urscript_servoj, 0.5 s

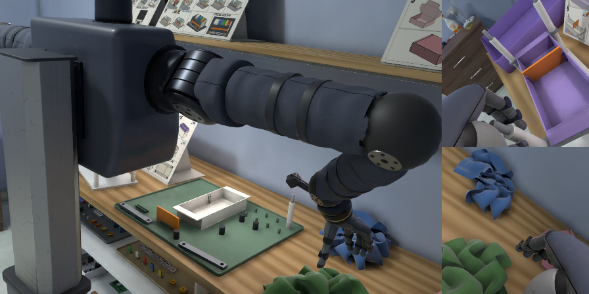R joints 51 95 -95 130 14 -42 87, 359 -403 152, 0 0 -100, 98 -19 0, 96, tips 15 -12 123, 21 106 124, 4 106 125, -13 107 122, -28 104 102. L joints 21 93 -56 126 35 -83 127, 338 507 184, 0 5 -100, -23 -97 -5, 10, tips 15 -35 123, 23 -60 125, 5 -59 125, -10 -43 56, -22 -42 51. Torso joints 827. Base. Camera -450 -694 653, 74 60 -31, 65 -76 8
servoj([0.8934, 1.6629, -1.6644, 2.2606, 0.2406, -0.7328, 1.5204]) # right
rq_move(0) # right
set_thumb([0.015, -0.012, 0.123]) # right
set_index([0.021, 0.106, 0.124]) # right
set_middle([0.004, 0.106, 0.125]) # right
set_ring([-0.013, 0.107, 0.122]) # right
set_little([-0.028, 0.104, 0.102]) # right
servoj([0.3707, 1.6175, -0.9723, 2.1998, 0.6175, -1.4547, 2.2163]) # left
rq_move(229) # left
set_thumb([0.015, -0.035, 0.123]) # left
set_index([0.023, -0.060, 0.125]) # left
set_middle([0.005, -0.059, 0.125]) # left
set_ring([-0.010, -0.043, 0.056]) # left
set_little([-0.022, -0.042, 0.051]) # left
set_torso([0.827])
set_base([0.000, 0.000, 0.0000])

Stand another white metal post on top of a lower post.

servoj([0.8932, 1.6634, -1.6651, 2.2603, 0.2393, -0.7315, 1.5213]) # right
servoj([0.3681, 1.6144, -0.9738, 2.1982, 0.6142, -1.4544, 2.2185]) # left
rq_move(179) # left
set_thumb([0.015, -0.025, 0.123]) # left
set_index([0.024, -0.069, 0.125]) # left
set_middle([0.005, -0.069, 0.125]) # left
set_ring([-0.010, -0.042, 0.060]) # left
set_little([-0.021, -0.040, 0.054]) # left
set_base([0.000, 0.000, -0.0003])
